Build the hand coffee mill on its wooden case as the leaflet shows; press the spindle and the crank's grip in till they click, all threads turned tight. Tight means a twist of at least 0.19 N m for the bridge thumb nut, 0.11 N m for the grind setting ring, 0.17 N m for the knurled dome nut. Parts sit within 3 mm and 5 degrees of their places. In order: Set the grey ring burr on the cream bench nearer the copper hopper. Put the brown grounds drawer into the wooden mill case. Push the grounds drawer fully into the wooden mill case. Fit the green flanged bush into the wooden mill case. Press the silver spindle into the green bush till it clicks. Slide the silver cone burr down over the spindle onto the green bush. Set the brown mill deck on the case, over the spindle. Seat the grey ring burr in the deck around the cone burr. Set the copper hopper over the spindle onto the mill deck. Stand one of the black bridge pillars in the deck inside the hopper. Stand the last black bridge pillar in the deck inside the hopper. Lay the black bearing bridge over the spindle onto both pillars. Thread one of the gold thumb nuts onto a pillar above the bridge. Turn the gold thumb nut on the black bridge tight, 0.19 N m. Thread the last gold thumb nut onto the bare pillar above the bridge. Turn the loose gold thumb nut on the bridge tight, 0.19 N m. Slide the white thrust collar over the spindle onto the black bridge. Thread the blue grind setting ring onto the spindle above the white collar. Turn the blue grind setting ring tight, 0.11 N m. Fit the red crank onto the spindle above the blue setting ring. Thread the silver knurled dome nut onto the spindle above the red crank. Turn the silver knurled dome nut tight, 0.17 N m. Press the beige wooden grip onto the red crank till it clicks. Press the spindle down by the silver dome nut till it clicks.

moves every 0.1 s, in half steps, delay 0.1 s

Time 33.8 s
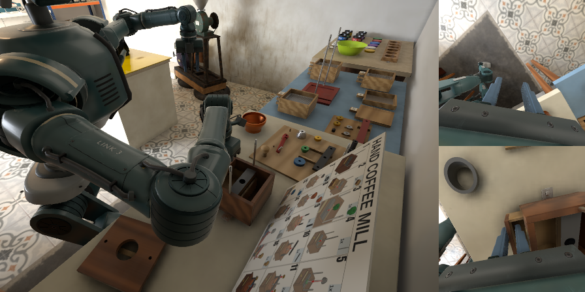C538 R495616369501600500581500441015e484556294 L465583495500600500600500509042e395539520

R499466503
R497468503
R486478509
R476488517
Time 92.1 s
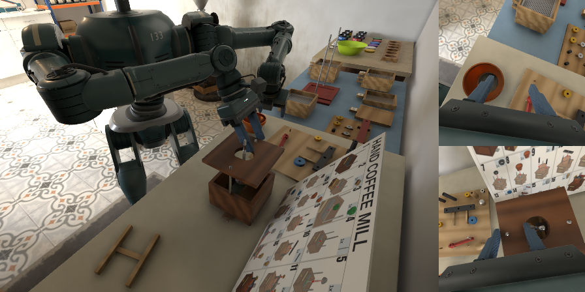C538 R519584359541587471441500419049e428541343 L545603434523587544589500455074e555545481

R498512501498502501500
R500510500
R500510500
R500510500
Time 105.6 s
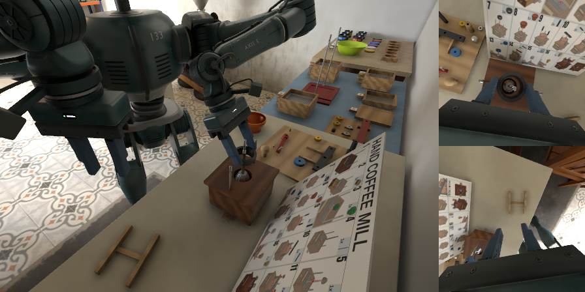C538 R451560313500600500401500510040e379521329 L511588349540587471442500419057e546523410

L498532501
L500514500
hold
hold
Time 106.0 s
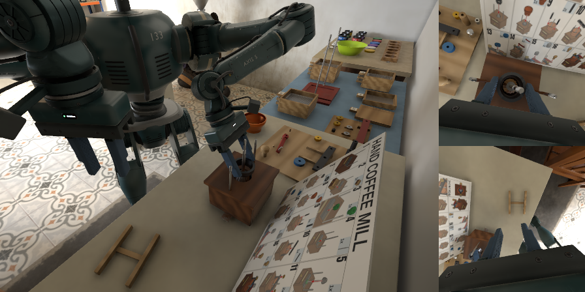C538 R451560313500600500401500511040e379521329 L511594349540587471441500419057e546525409

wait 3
L498502501
L498504501
L498508501
L500508500
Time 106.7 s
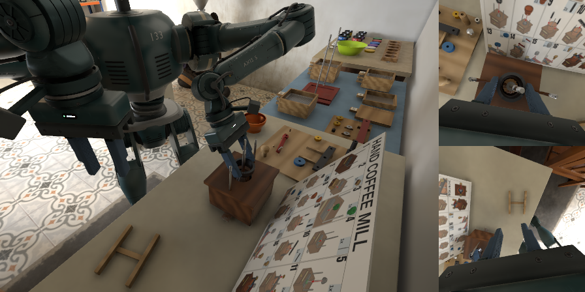C538 R451560313500600500401500511040e379521329 L511594349540587471441500419057e546525409

L500508500
L498506501
L498508501
L500510500
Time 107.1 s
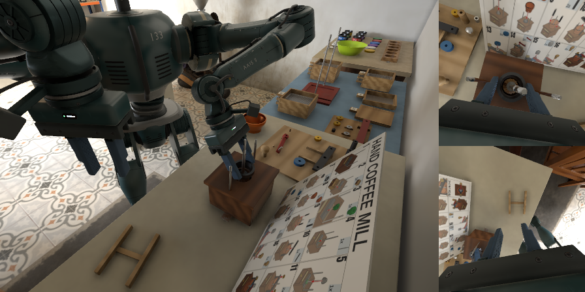C538 R451560313500600500401500511040e379521329 L511596349540587471442500419057e546526408

L500510500
L500508500
L500510500
L500510500
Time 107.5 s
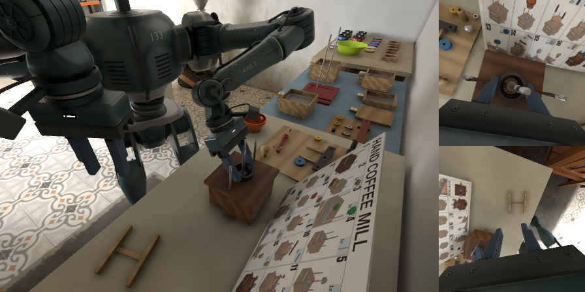C538 R451560313500600500401500511040e379521329 L511598349540587471441500419057e546527408

L500510500
L500510500e498500497
L500508500e498498497
hold
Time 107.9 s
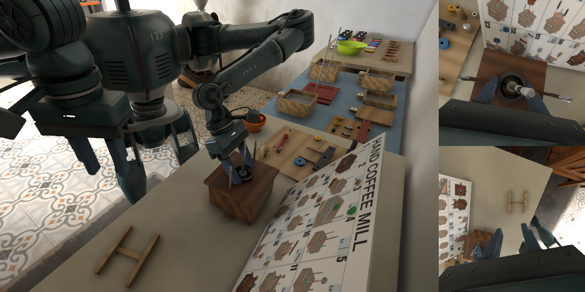C538 R451559313500600500401500510040e379521329 L511600349540587470441499419057e546527407

L500500500
hold
hold
hold
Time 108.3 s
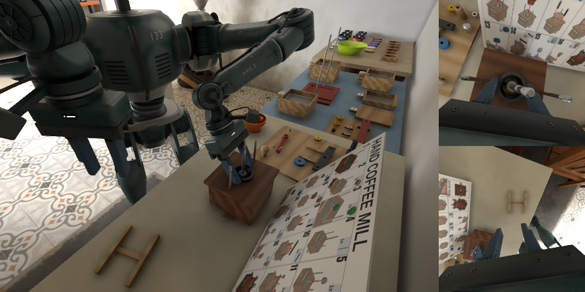C538 R451560313500600500401500511040e379521328 L510599349540587471441500419057e546527407

hold
hold
L500500500500500500511
hold
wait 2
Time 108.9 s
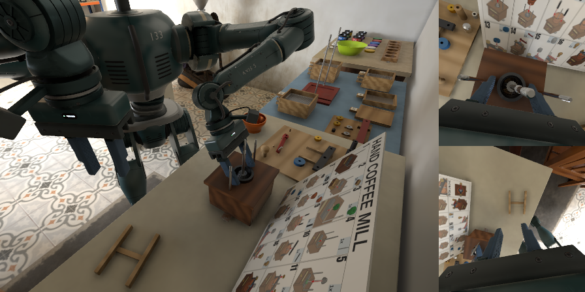C538 R451560313500600500401500511040e379521328 L510599349540587471441500419068e546527407

L498492501
L495476504
L489458508
L479446515
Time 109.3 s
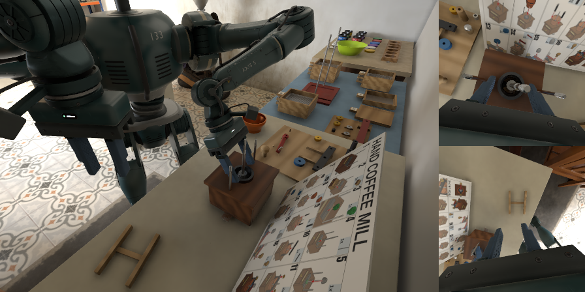C538 R451560313500600500401500511040e379521328 L509595350540587470441500419068e546525408

L474442519500498500500
L474442522502494499500
L478454534502478499540
L483470555500450500540
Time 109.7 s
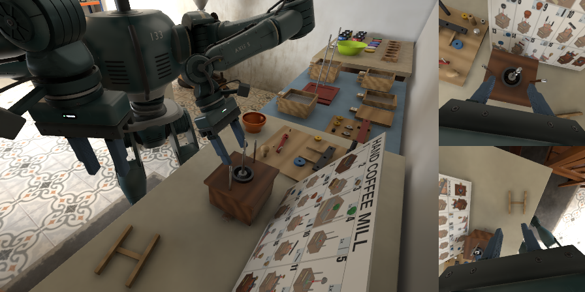C538 R451560313500600500401500511040e379521328 L504584355542587474447500415073e544519408

L490484574500424500537e476480481
L494494584502408499500e472464486
L497500587502400499500e480478490
L497502584502398499500e499500498
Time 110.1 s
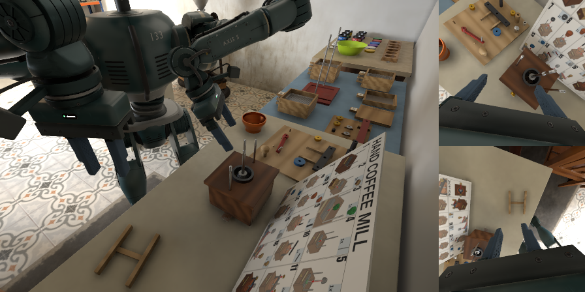C538 R451560313500600500401500510040e379521329 L503582372550587502505500400109e539514405

L499504580502400499500
L500506577502400499500
L498506576499398498500
L498508571500398500500e537508550
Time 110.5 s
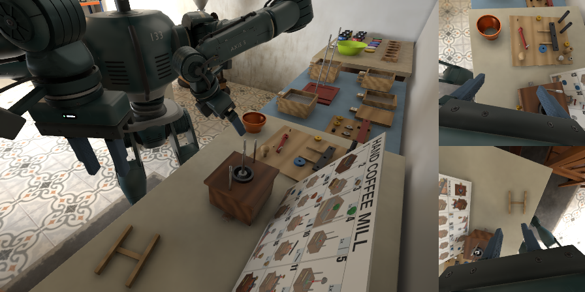C538 R451560313500600500401500511040e379521329 L502583388536587534570500428110e543517409

L499508570502400499500e542508564
L498508568502400499500e545512579
L498508566500400500500e548520596
L500510564500400500500e548526616
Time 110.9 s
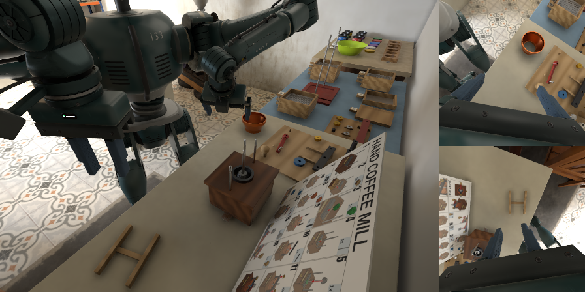C538 R451560313500600500401500511040e379521328 L502585402504587550600500492110e553519425

L504512566502400499500
L508514568502400499500
L516516573502410499500
L525520578500426500500
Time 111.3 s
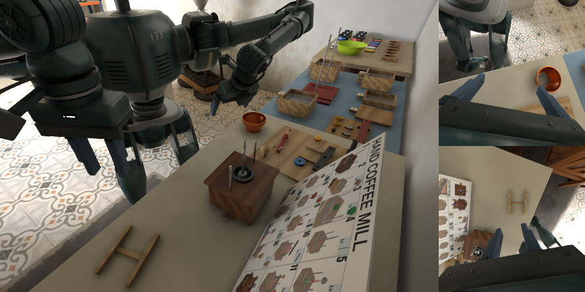C538 R451560313500600500401500511040e379521328 L504587416471587541581500558110e560530457

L535524586500448500500
L549530591
L565538586502494499500e438566625
L579544571e444522596
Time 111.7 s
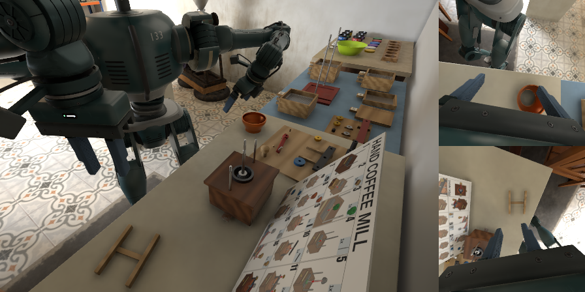C538 R451560313500600500401500511040e379521328 L514594434461587532565501576110e550550490

L582542551e461494558
L569532524e487484519
L548522505e502486499
L526512498e504498495
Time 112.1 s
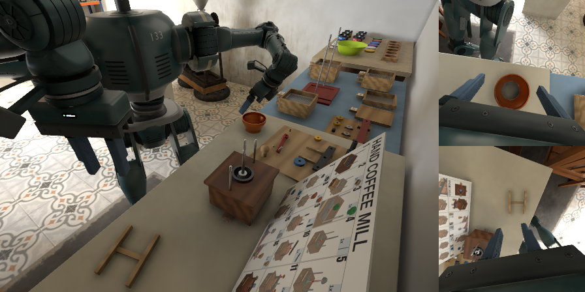C538 R451560313500600500401500511040e379521329 L527601440462586532565500576110e545548497

L512504499
L504502499
hold
hold
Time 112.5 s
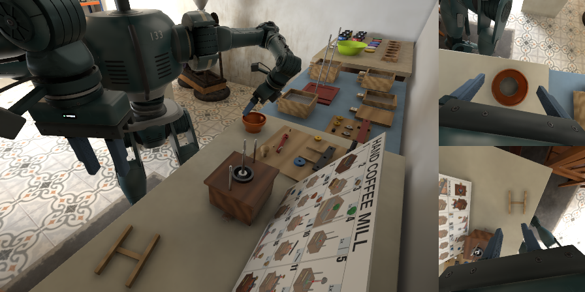C538 R451560313500600500401500511040e379521328 L529601440462587533565500576110e545548497

hold
hold
L501518502
L504534502
L504542502
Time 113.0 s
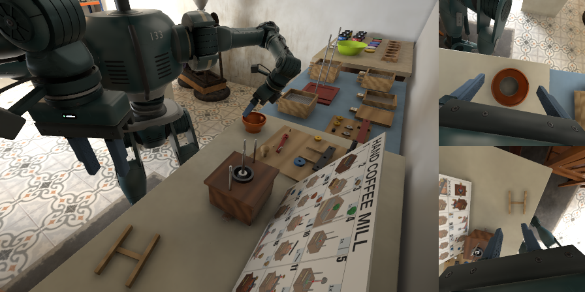C538 R451560313500600500401500511040e379521328 L529605440462587533565500576110e545548497

L503542500
L501540502
L501536502
L500522500
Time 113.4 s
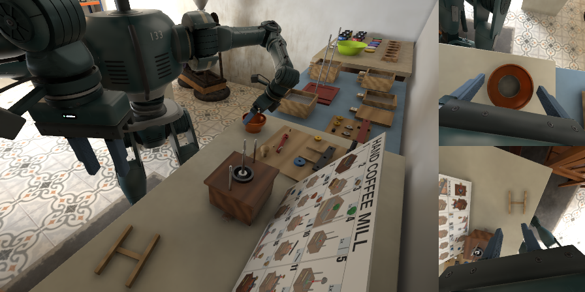C538 R451560313500600500401500511040e379521328 L529613440462587533566500576110e547547495

hold
hold
L500500500500500500496
hold
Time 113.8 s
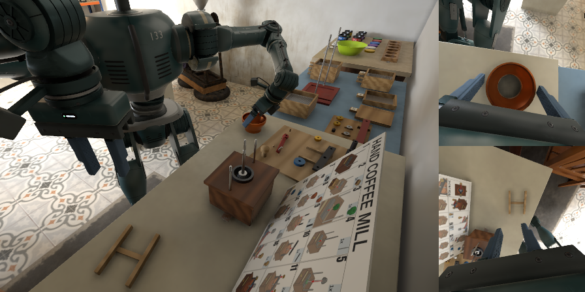C538 R451560313500600500401500511040e379521328 L529614440462587533566500575106e547547495

L500500500500500500496
hold
L500500500500500500496
hold
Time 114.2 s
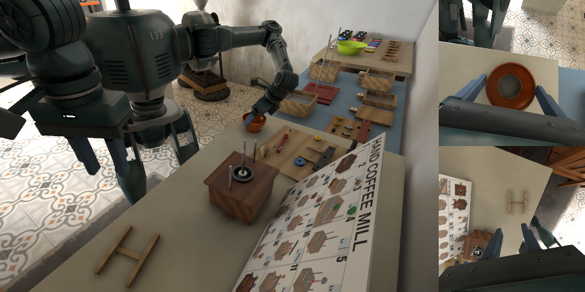C538 R451560313500600500401500511040e379521328 L529614440462587533566500575098e547547495

L500500500500500500496
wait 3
L500476497
L498450491
L493428473
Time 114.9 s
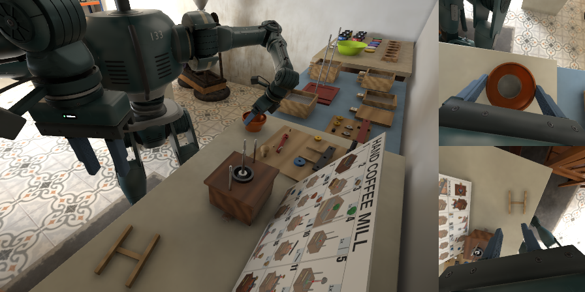C538 R451560313500600500401500511040e379521328 L529609440462587533565500576098e547547495

L487414455
L483410436
L480416428
L478424419
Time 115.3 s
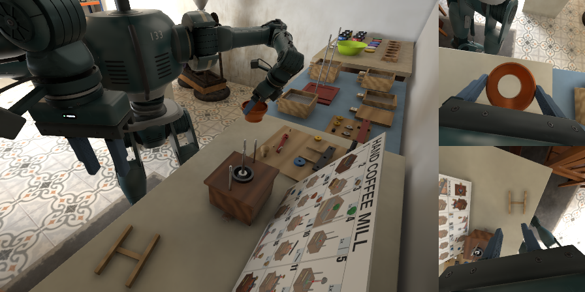C538 R451560313500600500401500511040e379521328 L526592428463587533566500575098e553544485

L476426416500504500500
L476432413500530500500
L480436415498558501500e525446358
L485442415500582503500e509438342
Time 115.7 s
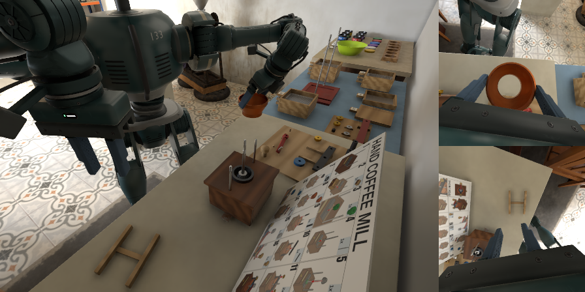C538 R451560313500600500401500511040e379521328 L521577410470587540580500560098e560536460

L486446413498592501500e489430347
L485452415498598501500e468414358
L486456416500600500500e446394379
L489460417500602500500e428386399
